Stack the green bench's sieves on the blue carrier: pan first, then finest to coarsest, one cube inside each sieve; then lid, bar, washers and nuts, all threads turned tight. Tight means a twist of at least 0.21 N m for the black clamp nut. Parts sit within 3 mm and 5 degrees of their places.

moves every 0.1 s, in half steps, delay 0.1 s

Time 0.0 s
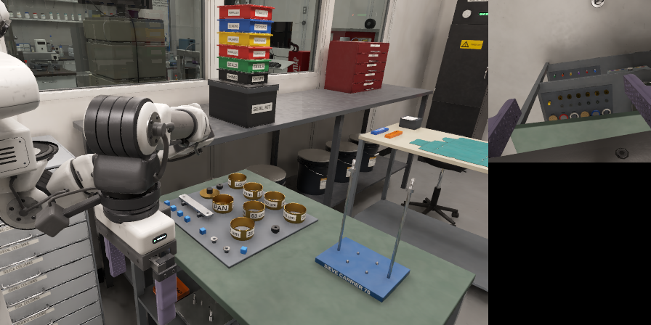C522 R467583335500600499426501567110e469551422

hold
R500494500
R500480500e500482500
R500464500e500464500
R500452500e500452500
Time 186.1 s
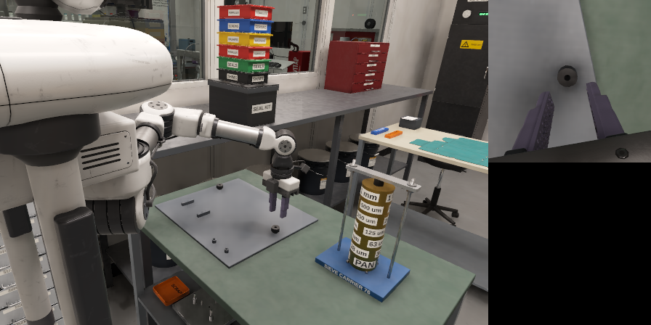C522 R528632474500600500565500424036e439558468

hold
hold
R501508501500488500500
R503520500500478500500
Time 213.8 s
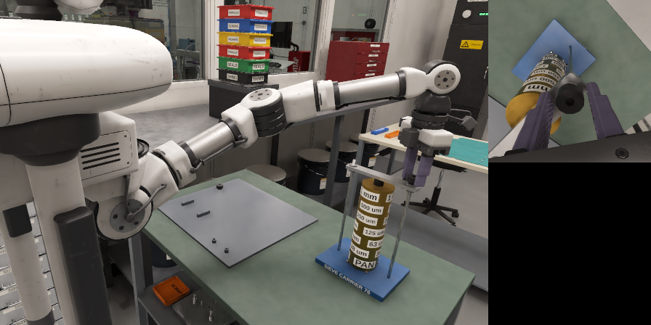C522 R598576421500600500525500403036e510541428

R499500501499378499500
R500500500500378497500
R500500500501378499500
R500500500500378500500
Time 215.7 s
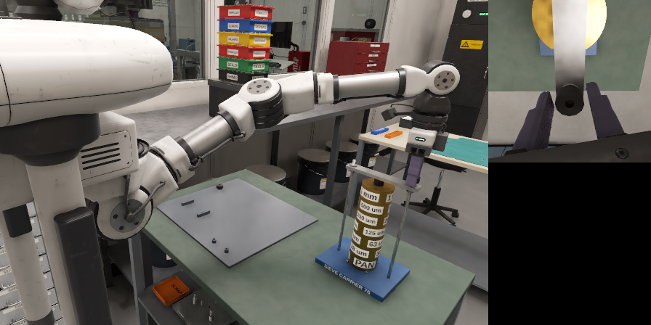C522 R597576421501600500556499583036e509535427

R500500500500500500480
hold
hold
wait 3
R501500501500508500500
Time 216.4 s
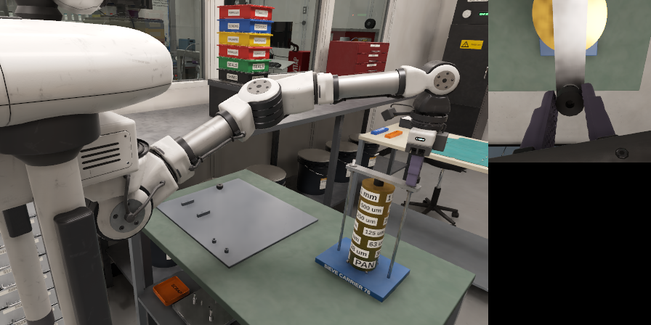C522 R597576421501600500557499583026e509535427

R501500501500548500500
R501500501501592501500
R500500500501616501500
R500500500501622501500
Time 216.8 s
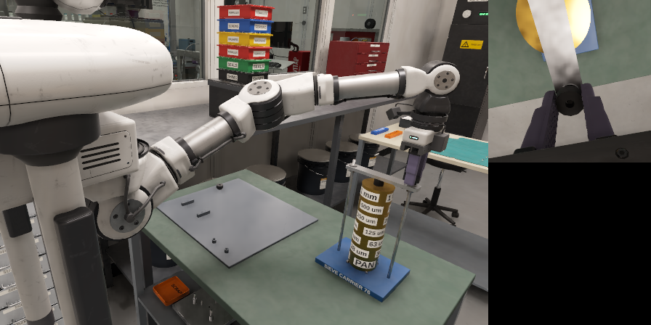C522 R597577421500600500580500560025e509536427

R500500500501622501500
R500500500501622501500
R500500500501622501500
R500500500501622501500
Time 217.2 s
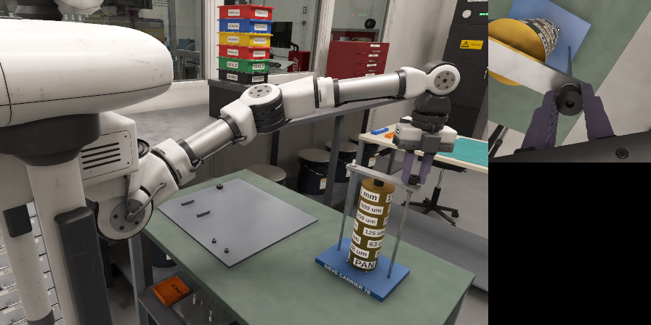C522 R598577421500600500597500477025e510539428

R500500500501622501500
R499500501501622501500
R499500501501622501500
R499500501501622501500
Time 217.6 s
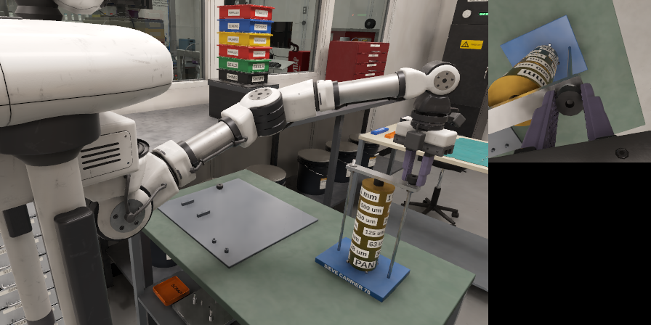C522 R598577421501600500545499411025e510540429

R499500501503622500500
R499500501503622500500
R499500501504622502500
R499498501504622502500
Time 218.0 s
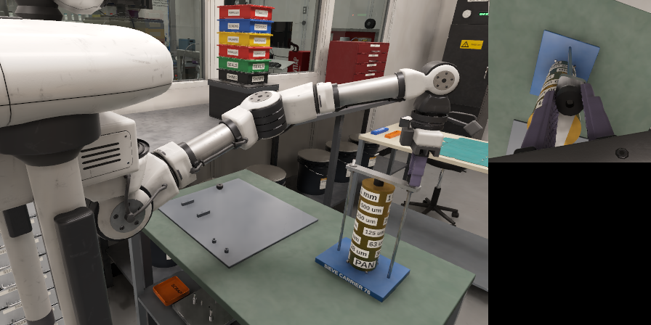C522 R598577421501600499460499408025e510542429

R499498501503622500500
R500498503503622500500
R500498503503620500500
R500498503503620500500
